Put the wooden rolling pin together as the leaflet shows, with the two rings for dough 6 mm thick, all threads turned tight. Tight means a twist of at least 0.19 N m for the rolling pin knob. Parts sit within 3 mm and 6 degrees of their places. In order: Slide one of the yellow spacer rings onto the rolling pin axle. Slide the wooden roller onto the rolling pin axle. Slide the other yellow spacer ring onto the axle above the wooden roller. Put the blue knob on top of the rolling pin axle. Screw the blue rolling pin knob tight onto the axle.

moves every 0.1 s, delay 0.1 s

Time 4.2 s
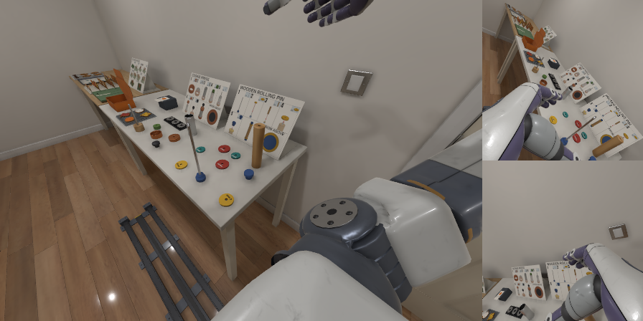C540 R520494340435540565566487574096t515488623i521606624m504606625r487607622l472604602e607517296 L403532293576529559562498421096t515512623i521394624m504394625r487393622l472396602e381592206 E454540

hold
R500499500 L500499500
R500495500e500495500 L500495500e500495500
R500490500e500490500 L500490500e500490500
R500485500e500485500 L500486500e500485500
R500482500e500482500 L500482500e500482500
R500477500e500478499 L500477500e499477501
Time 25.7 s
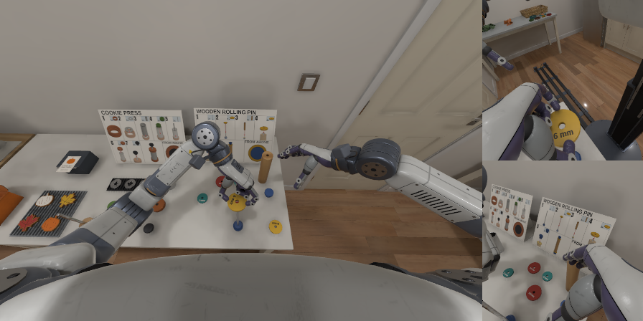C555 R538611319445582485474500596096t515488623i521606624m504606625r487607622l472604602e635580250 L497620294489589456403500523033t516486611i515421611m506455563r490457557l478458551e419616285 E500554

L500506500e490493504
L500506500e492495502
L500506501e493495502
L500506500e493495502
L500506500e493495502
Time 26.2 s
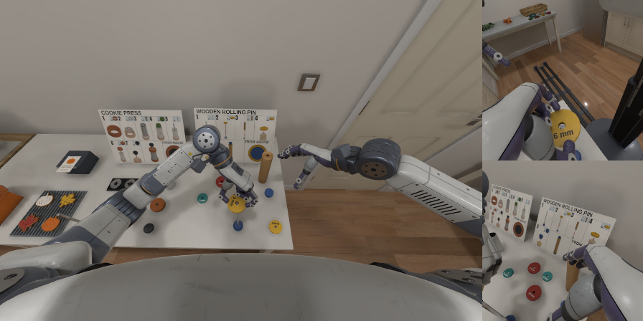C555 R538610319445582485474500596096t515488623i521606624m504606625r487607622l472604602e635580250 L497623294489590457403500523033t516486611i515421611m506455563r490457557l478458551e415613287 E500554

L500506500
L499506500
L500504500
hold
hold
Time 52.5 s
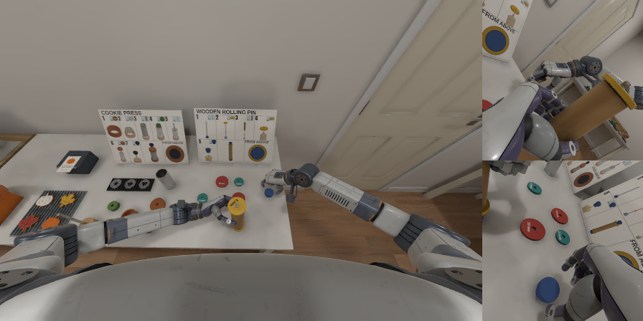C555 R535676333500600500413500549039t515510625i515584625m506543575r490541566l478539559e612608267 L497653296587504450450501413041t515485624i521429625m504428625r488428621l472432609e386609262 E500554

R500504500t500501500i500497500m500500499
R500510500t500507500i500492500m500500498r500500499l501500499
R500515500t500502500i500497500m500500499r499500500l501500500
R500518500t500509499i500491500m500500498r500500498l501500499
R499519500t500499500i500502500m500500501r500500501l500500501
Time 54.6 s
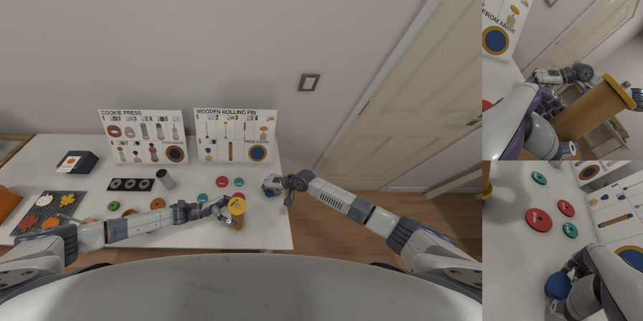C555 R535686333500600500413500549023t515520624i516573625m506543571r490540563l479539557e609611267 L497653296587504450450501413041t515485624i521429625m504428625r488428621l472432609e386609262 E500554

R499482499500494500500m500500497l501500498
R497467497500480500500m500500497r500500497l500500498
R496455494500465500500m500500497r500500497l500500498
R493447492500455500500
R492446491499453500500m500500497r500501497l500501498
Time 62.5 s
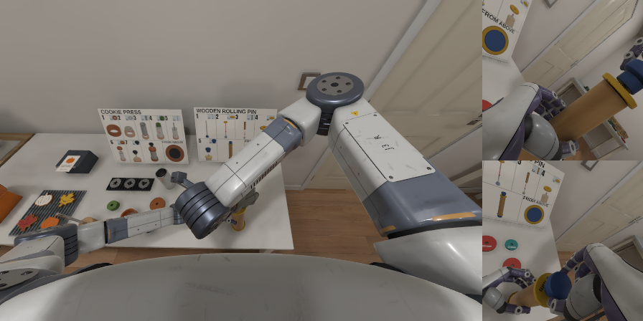C555 R497617295500600500562500578024t516520624i516573625m506545562r490543556l478542551e545552321 L497652296587504450450502413041t516484624i522429626m504428625r489428622l473432609e386609262 E500554

hold
Rt502515497i501486497
Rt500506499i500494499
R500500501500498500500t500499500i500501500
R500500501499495500500t500497500i500503500
R500500501499486499500t500496500i500504500e507506500
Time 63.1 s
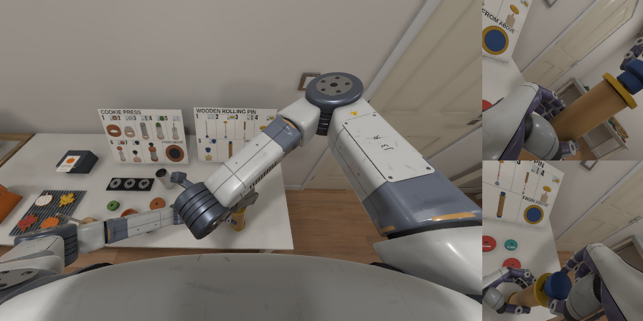C555 R497617295500600499560500580027t516518624i515576625m506545562r490543556l478542551e545552321 L497652296587504450450502413041t516484624i522429626m504428625r489428622l473432609e386609262 E500554

R500500501500474500500
R500501500499458500500t500497500i500501500m500500501r500499501l500500501e518473501
R500500501499446500500m500499505r500498503l500498504
R500499500498439500500t499499500m500498507r500499503l500499503 Li499517495l499501500
R501499500498438501500i500501500m500498507r500498506l500499504
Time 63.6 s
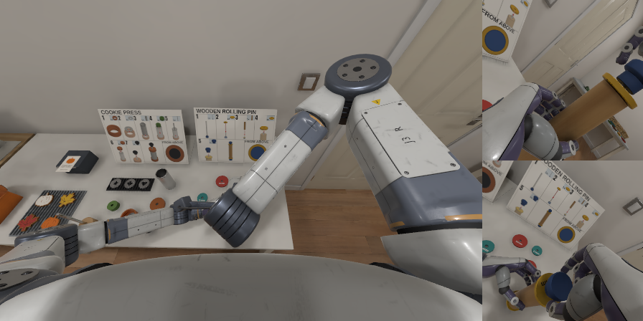C555 R497618295502600498491502600031t516515624i515578625m506544567r490542559l478541554e558542321 L497652296587504450450502413041t515484624i522429626m504428625r489428622l473432609e387609262 E500554

R501500501498438501500m500500506r500500504
R501500501498439502500m500500505r500500504l501498504e568473482
R500499500499440502500r500500502l501498503
R500499500499442503500r500500502l501499503e535463478
R499499500499447503500r500500502
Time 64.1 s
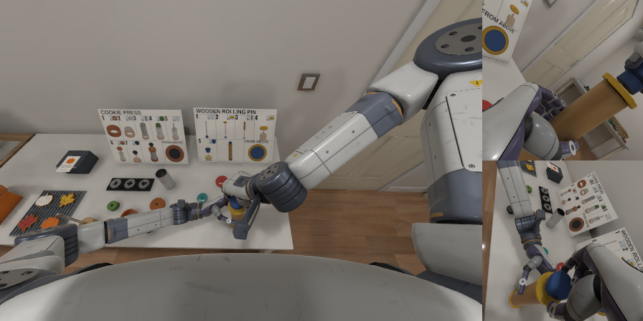C555 R497618295503600499410503543031t515515624i515579625m506543574r490541564l479539558e584528314 L497653296587504450450502413041t515484624i521429626m504428625r489428622l473432609e386609262 E500554

R499499501499452503500r500500502e475440482
R498499502499455502500r500499501
R499499502499455501500
R498499502499454501500e434462485
R500500501499451501500e452486494
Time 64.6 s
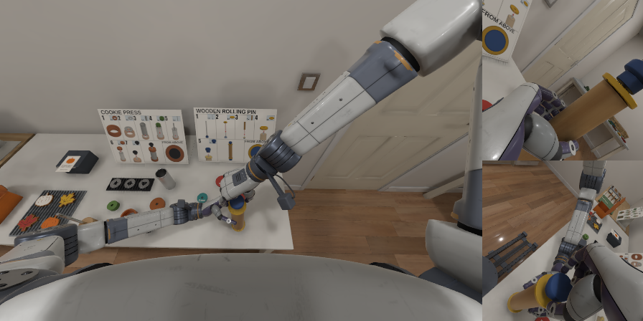C555 R497617295501600500404501471031t515515624i515579625m506543574r490540566l479539559e568504306 L497652296587504450450502413041t515484624i521429626m504428625r489428622l473432609e387609262 E500554

R502501500499445500500e469506505
R503501500499441500500e483521515
R501501501499439499500e492533522
R500501501500439499500e496543525
R499501501500439500500e496550525
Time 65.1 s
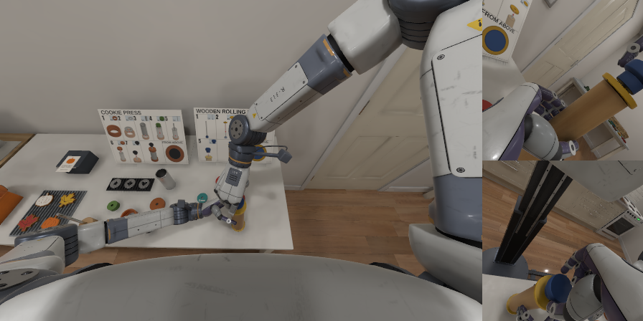C555 R497618294500600499481500402031t515514624i515579625m506543574r490540566l479539559e553511312 L497653296587504450450502413041t515484624i521429626m504428625r489428622l473432609e387609262 E500554

R499500501500439500500e494555523
R499500501500439500500e488556519
R499501501500438500500e485558515
R498501500499439500500e485560511
R498500499499439500500e486565507
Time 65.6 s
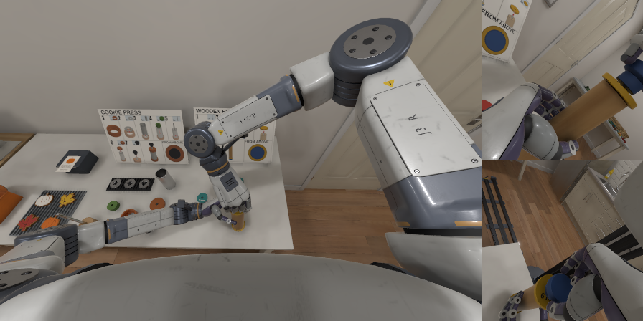C555 R497618295500600499576499436031t515514624i515579625m506543574r490540566l479539559e548539321 L497652296587504450450502413041t515484624i521429626m504428625r489428622l473432609e387609262 E500554

R498500499500438500500e487562502 Le500500500
R499500499500443500500e487540499
R499500498500454500500
R499500498500469500500
R499501499500485500500
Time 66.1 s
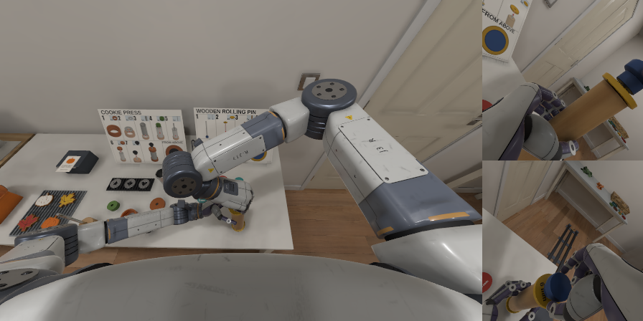C555 R497618295501600500599499515031t515514624i515579625m506543574r490540566l479539559e543554321 L497653296587504450450502413041t515484624i521429626m504428625r489428622l473432609e387609262 E500554

hold
hold
Rt500505500i500496500
Ri500495500
R500500500500501500500t500505500
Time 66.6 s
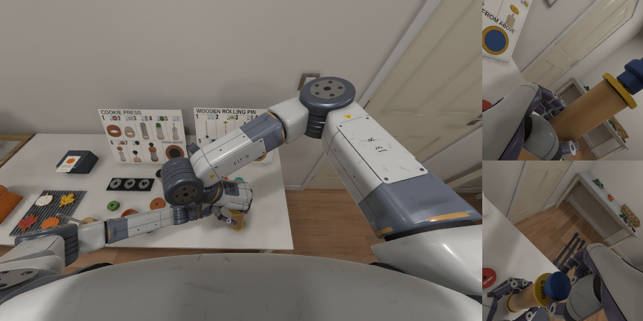C555 R497618295501600500598499519027t515518624i515576625m506543574r490540566l479539559e542554321 L497653296587504450450502413041t515484624i521429626m504428625r489428622l473432609e387609262 E500554

R500500500500504500500t500504500i500496500
R500500501500513500500t500502500i500498500
R500500501500524500500t501508499i501492499m500500498r500500498l500500499
R500500501500540500500t502514497i502487497m500500497r500500497l500500497
R500501500500553500500t502516497i501486497m500500497l501500497e519507502
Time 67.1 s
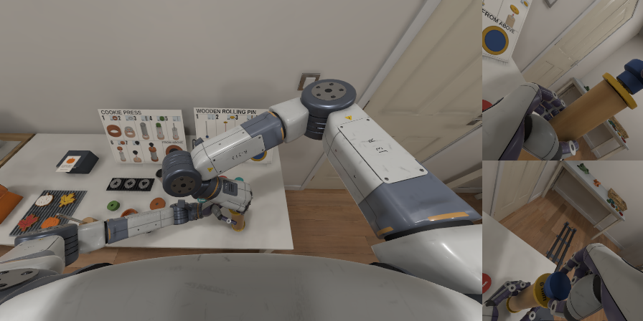C555 R497618295501600500599499488024t514519624i516574625m506543572r490540564l479539558e545556321 L497653296587504450450502413041t515484624i521429626m504428625r489428622l473432609e387609262 E500554

R501501501500561500500t502517497i501484497m500500497r500500497e524485503
R501500501500562500500i501485497m500500497r500500497l501501498e531479503 Lt499467492m501510497r499505498
R501500501500562501500t503517497m500500497l500500498e541495501
R501501500500563501500m500500497r500500497l500500498
R501501500500562500500m500500497l500500498
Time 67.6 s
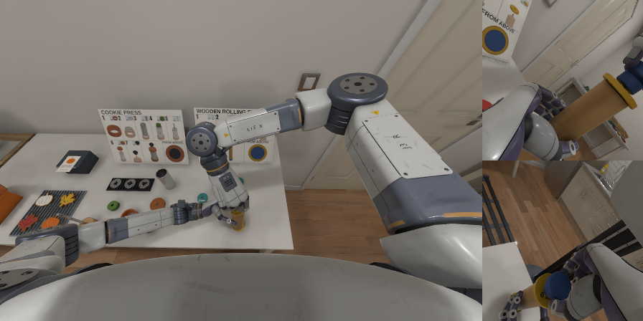C555 R497617295501600500538500407023t514520624i515573625m506543568r490540560l479539554e562553322 L497652296587504450450502413041t515484624i521429626m505428625r488428621l473432609e387609262 E500554

R501500500500562500500m500500497r500501497l500501498 L499504501
R501501500500563500500
R501501500501562501500m500501498l500501498 L499504500
R501501500501560501500m500501498r499501499
R501501500501557501500
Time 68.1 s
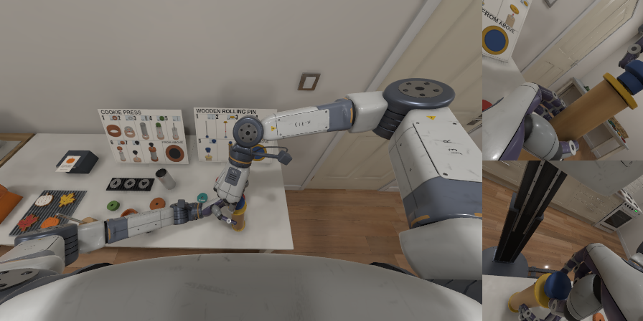C555 R497618295501600500438501422023t514520624i515573625m506544564r490541557l479541552e587551316 L497652296587504450450502413041t516484625i522429626m505429625r488428621l473432609e386609262 E500554

R501500499500542501500
R500500499500524501500t504516497m500501499r500501499l500501500e513481493
R500500499500514501500e501479497
R500500500500511500500
R500501500500510500500e496478499
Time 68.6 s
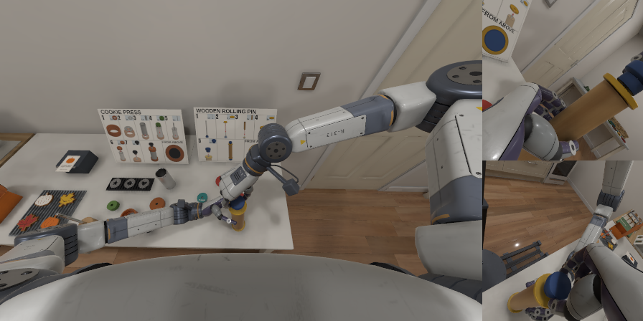C555 R497618295500600499409500458024t515520624i515573625m506545562r490542556l478542551e594542312 L497653296587504450450502413041t516484625i522429626m505429625r488428621l473432609e387609262 E500554

R501501500500510500500
R501500499501509499500e492475498
R500500500500510499500e490473498
R498500498500509500500e482465498
R496501495499508501500e455437495
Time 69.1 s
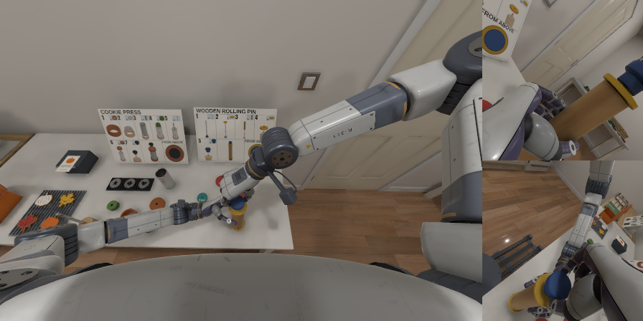C555 R497617295501600499403500474024t515520624i515573625m506545562r490542556l478542551e590528312 L497652296587504450450502413041t516485625i522429626m505429625r488428621l473432609e386609262 E500554

R499501497499509500500
R502500501500511499500 Lt499466491i498515496m499508497r501504500
R501500503501512499500e438447477
R501500503501512499500e465474486
R502501503500512500500e485491494
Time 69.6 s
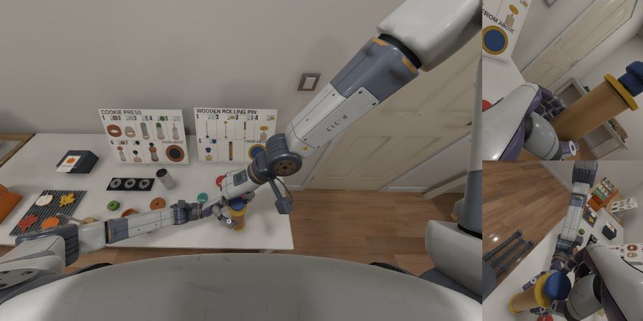C555 R497618295501600499400501492024t514519624i515573625m506545562r490542556l478542551e563499304 L497652296587504450450502413041t515485625i521429626m505429625r488428621l472432609e388609263 E500554

R503501502500513500500e491494496
R501500500500513499500e491495496
R499500499500512499500e490495497
R498501498500512499500e488495497
R499501499500512499500
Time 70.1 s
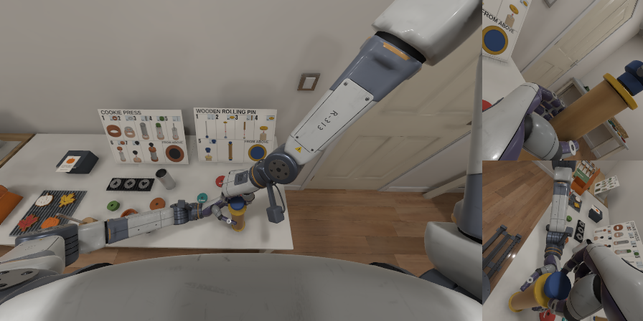C555 R497618295501600499401501514024t515520624i515573625m506545562r490542556l478542551e558497302 L497653296587504450450502413041t515484625i520429626m505429625r488428621l472432609e387609262 E500554

R500500499500512499500
R501500499500512499500
R499500499500521499500e481496495
R498500499500534499500e479500497
R499501499500544499500t504517496i501486497r500501499e480506503
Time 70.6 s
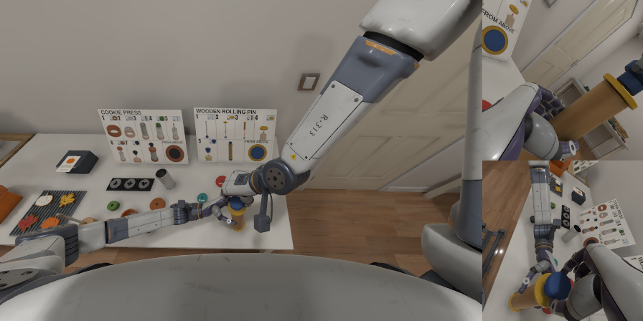C555 R496618295501600498411502546024t515519625i515573625m506545562r490542556l478542551e549495300 L497653296587504450450502413041t515484625i520429626m505429625r488428621l472432609e387609262 E500554

R499501500500549498500e484517512
R500501499501553498500e491533525
R500501499501557498500e497554537
R501501499501560499500e499577542
R500501499501562499500e500595542
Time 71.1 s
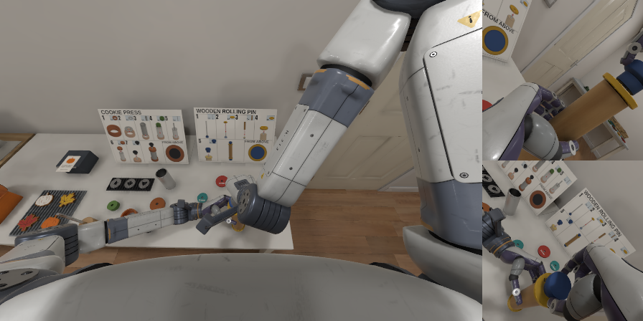C555 R497618296500600499484501599024t516520624i514573625m506545562r490543556l478542551e546515313 L497652296587504450450502413040t515484624i520429626m505429625r488428621l472432609e387609262 E500554

R499501499500561499500e498608530
R499501498500554499500e499601518
R500501499500543499500t501516497
R500501499500527500500
R499500499500512500500
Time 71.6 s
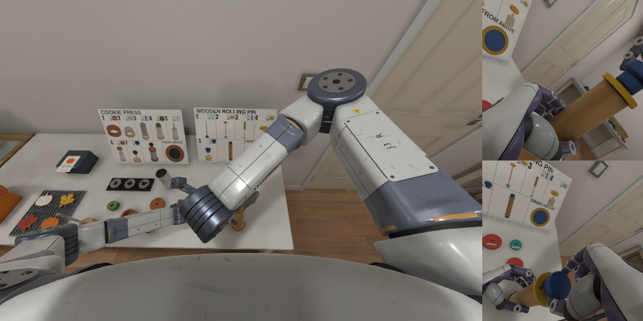C555 R497618295501600500560500580024t516520624i514573625m506545562r490543556l478542551e545552321 L497653296587504450450502413040t515484624i520429626m505429625r488428621l472432609e387609262 E500554

hold
hold
Rt501514497i502486497
Rt500506499i501494499
R500500500500498500500t500499500i500501500
R500500500500495500500t500497500i500502500
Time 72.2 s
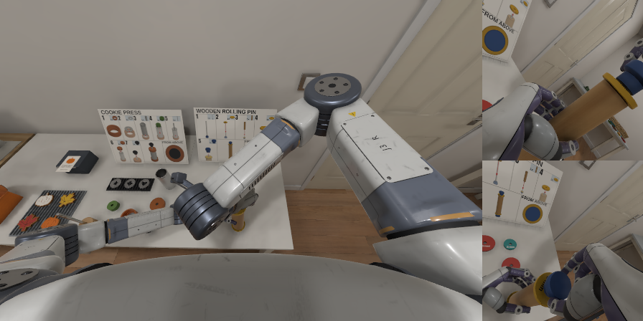C555 R497618295501600500562500579025t516520624i514575625m506545562r490543556l478542551e544552321 L497653296587504450450502413040t515484624i520429626m505429625r488428621l472432609e387609262 E500554

R500501501499485500500t500495500i500504500e508506500
R499501501499473500500
R500500501499458500500e519475501
R500499501499447500500m500499503r500498502l500499502 Lt498468491m500510496r500505498l501502500
R500500500498440500500m500498507r500499504l501498503
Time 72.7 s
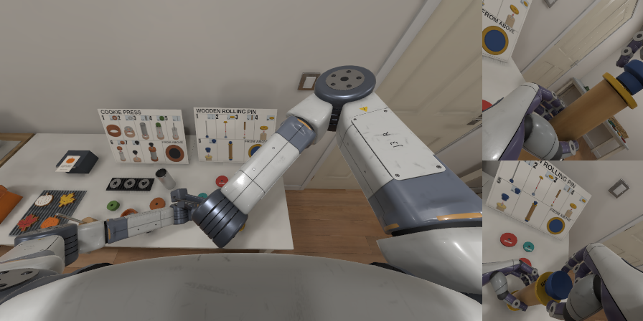C555 R497618295502600499513501599031t515515624i514578625m506545563r490543556l478542551e552545321 L497653296587504450450502413040t515484624i520429626m505429625r488428621l472432609e387609262 E500554

R500500500498438501500m500498508r500497505l501497504
R500500501498437501500i501500500m500499507r500499506l501499505e570473489
R501499501498438502500m500500505e567472481
R500499500499440502500r500500504l500500503
R500499500499442503500e536463478
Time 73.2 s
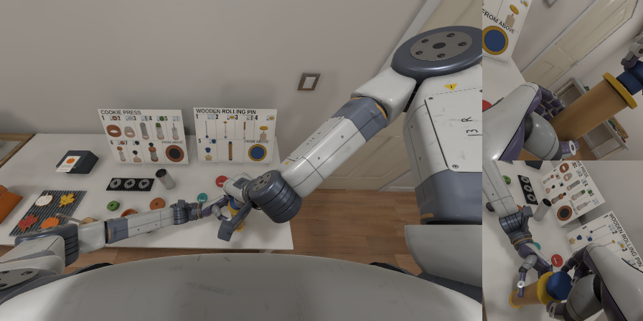C555 R497618295503600498427504568031t516515624i515578625m506543573r490540563l479539557e576534318 L497653296587504450450502413040t515484624i520429626m505429624r488428621l473432609e386609262 E500554

R499500500499446503500m500500501r500500502l500500502
R499499502499451503500e476440482
R498499502499455502500
R499499502500453501500
R498499501499450501500e436464486
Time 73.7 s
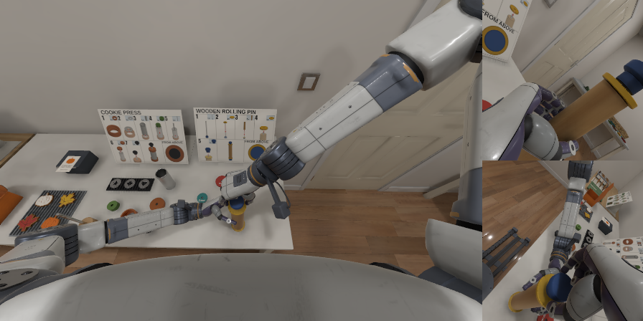C555 R496618294501600500403501478031t516515624i515578625m506543574r490540566l479539560e567504307 L497653296587504450450502413040t515484624i520429626m505429624r488428621l473432609e386609262 E500554

R499499501499445501500e454490497
R502501501499442499500e474512509
R503501501499440499500t499500500e487526518
R502501501499439499500e494539523
R499501501499438500500e496549526
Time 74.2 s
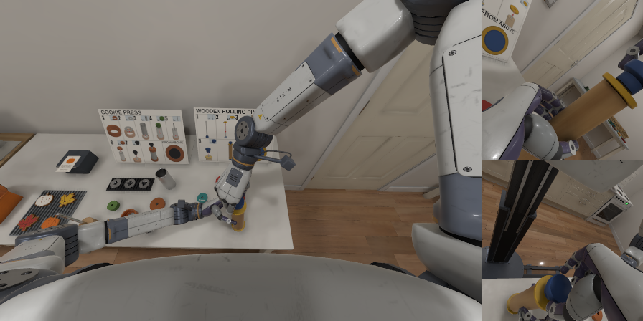C555 R497618294500600499467500406031t515514624i515578625m506543574r490540566l479539560e554509311 L497653296587504450450502413040t515484624i520429626m505429624r488428621l473432609e386609262 E500554

R498501501500438500500e494555525
R498501502500439500500e487553520
R499501502500439500500e481548514 Lt497467491i500516496r501504500l500501500
R498500500500438500500e479552511
R498500499500438500500e483560509
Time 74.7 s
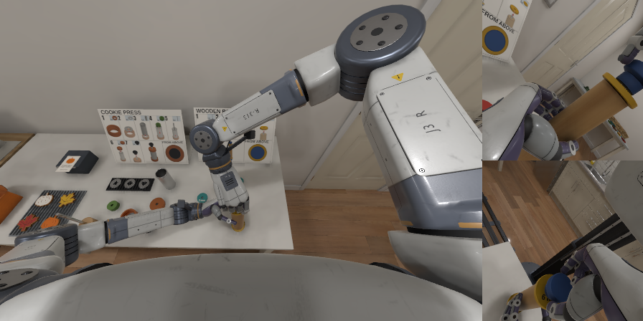C555 R497618295500600500566499425031t515514624i515578625m506543574r490540566l479539560e549534320 L497652296587504450450502413040t515484624i521429626m505429624r489428621l472432609e387609262 E500554

R498500499500439500500e487567506
R498501500500439500500e486552501 Le500500500
R498500500500446500500e486534498
R498500499500458500500
R499500498500474500500
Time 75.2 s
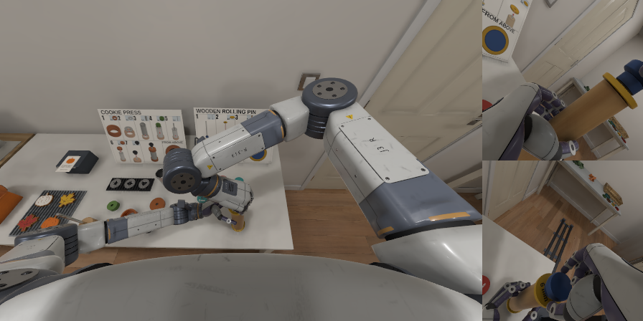C555 R497618295500600500600500510031t515514624i515578625m506543574r490540566l479539560e543555321 L497652296587504450450502413040t515484624i521429626m505429624r489428621l473432609e387609262 E500554

hold
hold
hold
Rt500505500i500495500
hold
R499500500499501500500t500505500
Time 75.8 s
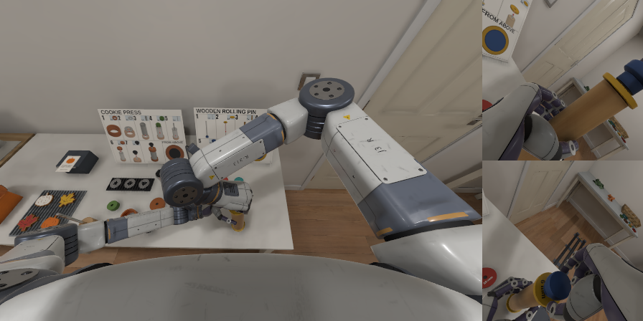C555 R497618295501600500598499520028t515516624i515576625m506543574r490540566l479539560e542554321 L497652296587504450450502413040t515484624i521429626m505429624r489428621l473432609e387609262 E500554

R500500501499504500500t500504500i500501500
R500501501500513500500t500504500
R500501501500524500500t500501500i500498500
R500501501500540500500t501507499i501491499m500500499r500500499l500500499
R500501501500553500500t502513498i501486498m500500497r500500497l501500497
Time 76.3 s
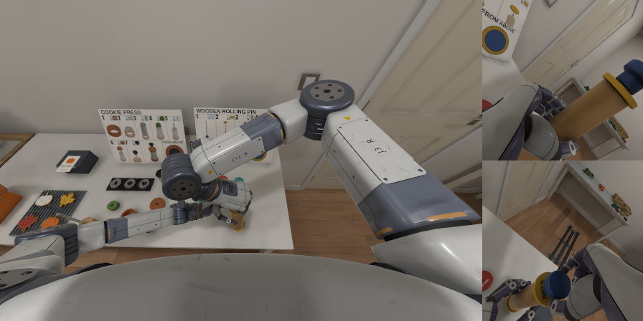C555 R496618295501600500600499497025t514519625i515576625m506543574r490540566l479539560e544557321 L497652296587504450450502413040t515484624i521429626m505429624r489428621l473432609e387609263 E500554

R501501501500560500500t502516496i501485497e524487503
R501501501500563500500t502517496i501485497m500500497r500500497e530479503
R500500501501563500500t503517496m500500497r500500497l501500498
R500500500500563500500i502485497m500500497l500500498e550511498
R501500500500563501500m500500497r500500497l500500498 Le501501499
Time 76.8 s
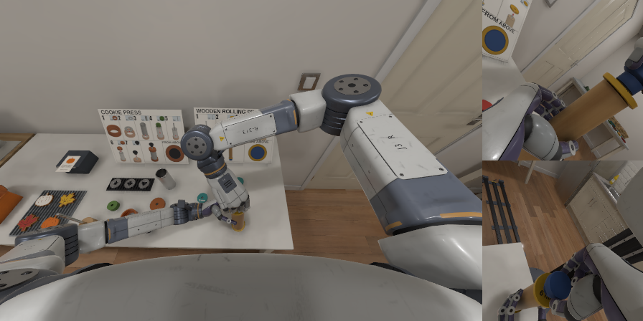C555 R496618295501600501548500412023t513520624i515574625m506543569r490540561l479539556e561554322 L497653296587504450450502413040t515484624i521429626m505429624r489428621l473432609e387608262 E500554

R502501500500563501500t503517497m500500497r500500497l500500498e559507491
R501500500500562501500
R501500500500562500500t503516497m500500497r500501498l500501498
R500501499501561500500
R500501499501558501500t504517496m500501498r499501498l500501498e540474484
